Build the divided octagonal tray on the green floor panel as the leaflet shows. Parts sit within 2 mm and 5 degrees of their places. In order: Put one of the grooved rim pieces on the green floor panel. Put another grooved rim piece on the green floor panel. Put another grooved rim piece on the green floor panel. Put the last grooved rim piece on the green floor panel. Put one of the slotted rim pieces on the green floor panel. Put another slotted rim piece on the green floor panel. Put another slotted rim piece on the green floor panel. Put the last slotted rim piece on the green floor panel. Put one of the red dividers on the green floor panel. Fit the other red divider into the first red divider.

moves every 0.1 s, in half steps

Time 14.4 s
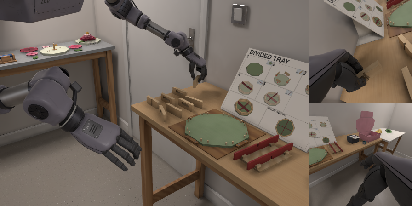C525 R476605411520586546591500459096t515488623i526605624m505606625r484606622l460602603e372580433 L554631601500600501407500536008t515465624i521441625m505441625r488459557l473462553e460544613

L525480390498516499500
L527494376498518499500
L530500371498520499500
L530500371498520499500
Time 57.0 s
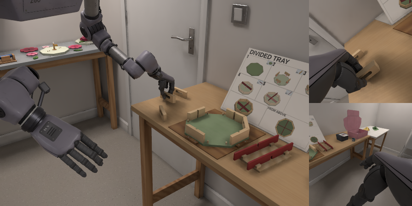C525 R456605407528586542583500444096t515488623i526605624m505606625r484606622l460602603e357580447 L514640572500600500421500438008t515466624i521442625m505444625r489460559l473462555e427564596

L535442476500486500500
L558456459501476498500
L581476443501468498500r500499499l500499498
L596490432501462498500
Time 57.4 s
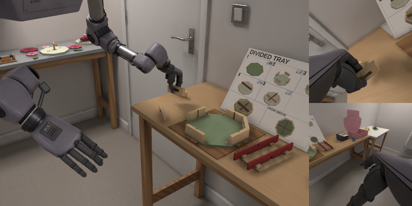C525 R456605407528586542583500444096t515488623i526605624m505606625r484606622l460602603e357580447 L525630564501600500433501426008t515466624i521442625m505444625r488459557l473461553e437572587

L603498429503460499500
L603500429503460499500r500499499l500499499
L600500430504462498500
L599500431504462498500
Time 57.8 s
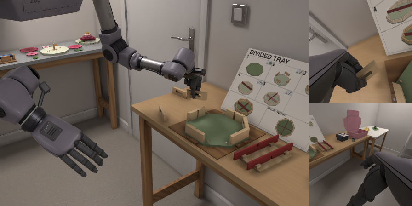C525 R456605407528586542583500444096t515488623i526605624m505606625r484606622l460602603e357580447 L547630549501600502457502410008t515466624i521442625m505444625r488457556l472460551e460581557

L590500437503464499500
L573504452501472498500
L547520469501482498500
L521536483501492498500
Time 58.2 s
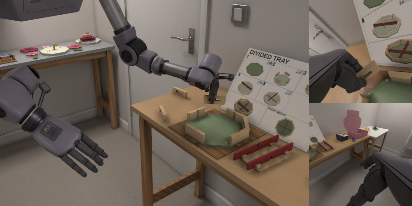C525 R456605407528586542583500444096t515488623i526605624m505606625r484606622l460602603e357580447 L563632538501600504478504403008t515466624i521442625m505444625r488457556l472459551e479577538

L506536494501496498500
L502522501
L502510501
L500504500
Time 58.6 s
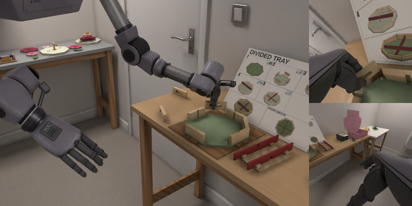C525 R456605407528586542583500444096t515488623i526605624m505606625r484606622l460602603e357580447 L564637538501600504479505402008t515466624i521442625m505444625r488457556l472459551e481576535

hold
hold
L497500493497502501500
L497500486
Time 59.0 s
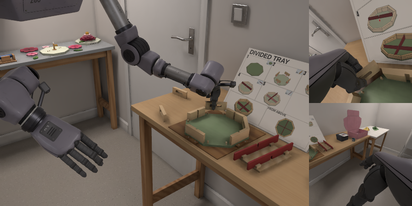C525 R456605407528586542583500444096t515488623i526605624m505606625r484606622l460602603e357580447 L564637537501600504479504402008t515466624i521442625m505444625r488457556l472459551e481576535

L498502482497502501500
L498502482
L497502486499502502500
L498502492
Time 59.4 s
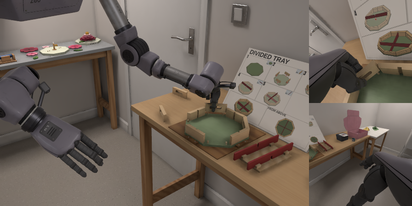C525 R456605407528586542583500444096t515488623i526605624m505606625r484606622l460602603e357580447 L563638533501600502478502403008t515466624i521442625m505444625r488457556l472459551e481576533

L501504496
L501508498
L500512500
L500512500
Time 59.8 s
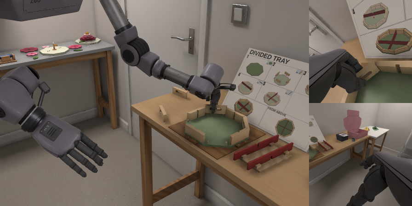C525 R456605407528586542583500444096t515488623i526605624m505606625r484606622l460602603e357580447 L563640533500600502477502403008t515466624i521442625m505444625r488457556l472459551e481576533

L500514500
L500512500
hold
hold
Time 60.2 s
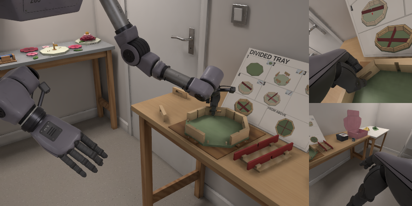C525 R456605407528586542583500444096t515488623i526605624m505606625r484606622l460602603e357580447 L563642533500600502477502403008t515466624i521442625m505444625r488457556l472459551e481575532

Lt502483494i499508497m500508496
L500498500t501494498i500503499m500503499
Lt500501500i500499500m500499500
hold
Li500499500m500499500
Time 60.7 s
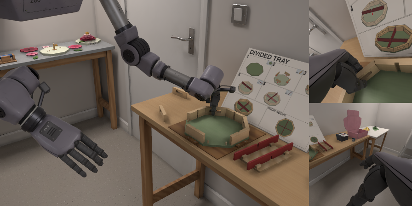C525 R456605407528586542583500444096t515488623i526605624m505606625r484606622l460602603e357580447 L563642533500600502477502403012t515468625i522441625m505442626r488457556l472459551e481575532

L498498499t500501500i500499500
L498488499t500503500i500497500m500497500
L500474500t500507500i501494500m500491499r500501503l500501502
L497452508500502500500t500509500i501491500m500489500r500501505l501502505
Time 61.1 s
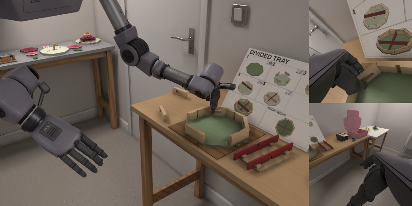C525 R456605407528586542583500444096t515488623i526605624m505606625r484606622l460602603e357580447 L563638533501600502477502403022t515473625i522436625m505436625r488458557l472460552e481576533

L488440521500506500500i501492500m500491500r500501505l501502506
L472452549500514500500t500503500r500501505l500502505
L457472575500522500500r500501505l500501503
L445488598499530502500i500499500r500501504l500500502
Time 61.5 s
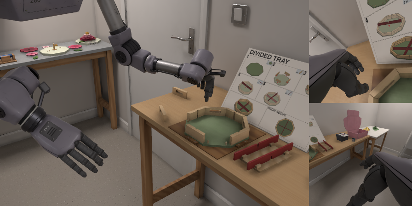C525 R456605407528586542583500444096t515488623i526605624m505606625r484606622l460602603e357580446 L556628545501600502465502406033t515478625i523430625m505429625r489459564l473463558e472580546

L438496610499534502500
L438500615500534500500l500500501
L438500615500534500500
L437500612499534502500
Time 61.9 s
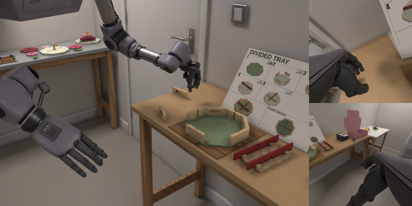C525 R456605407528586542583500444096t515488623i526605624m505606625r484606622l460602603e357580446 L543628570501600501442502419034t515478625i523429625m505429625r489460565l473462559e456574582

L438502610499534502500
L445512598499530502500
L451524580499526502500
L468526551499518502500
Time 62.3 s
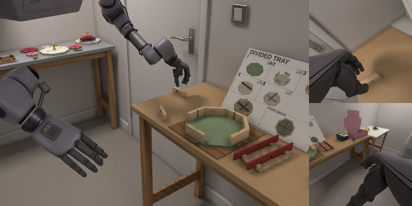C525 R456605407528586542583500444096t515488623i526605624m505606625r484606622l460602603e357580446 L531632589500600501426500433034t515478625i523429625m505429625r489460566l473462559e450549612

L485522526
L494512508500502500500
L498504503
hold
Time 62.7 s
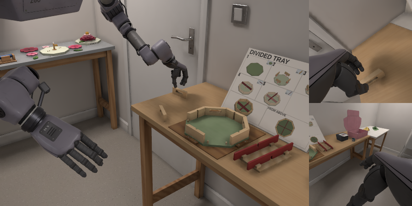C525 R456605407528586542583500444096t515488623i526605624m505606625r484606622l460602603e357580447 L530634591500600500424500435034t515478625i523429625m505429625r489460565l473462559e449547614

hold
L501512498t500498500i500502500m500502500
L502528501500498500500t500494500i500505500m500505500
L500542500m500505500
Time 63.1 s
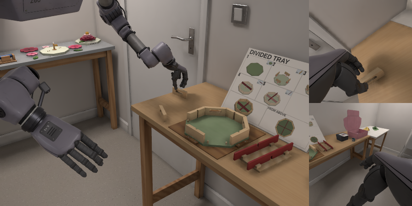C525 R456605407528586542583500444096t515488623i526605624m505606625r484606622l460602603e357580447 L530638592500600500425500434027t515474625i522432625m505432626r489460566l473462559e448550611

L500544500t500495500i500505500m500506500
L500536500t500495500i500505500m500506500
L500524500t500496500i500505500m500506500
L500512500t500496500i500505500m500506500
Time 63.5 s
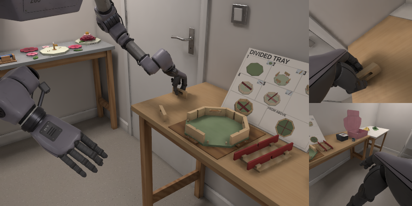C525 R456605407528586542583500444096t515488623i526605624m505606625r484606622l460602603e357580447 L530645592500600500425500434015t515469625i522438625m505440626r489460566l473462559e445557605

Lt500495500i500505500m500506500
L500500500t500495500i499505500m500506500
Lt500500499i499506500m500500499
Lt501490497i500504498m500505497l500500499
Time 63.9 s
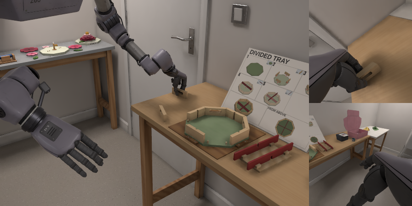C525 R456605407528586542583500444096t515488623i526605624m505606625r484606622l460602603e357580447 L530645591500600500425500434011t515469625i521443626m505442626r489460566l473462559e445558604

Lt502481493i499507496m500508495r500500497l500500497
Lt503474490i499509495m500511494
L500498500t502476491i499511496m500511495r500500497l500500497
L500488500r500500497l500500498
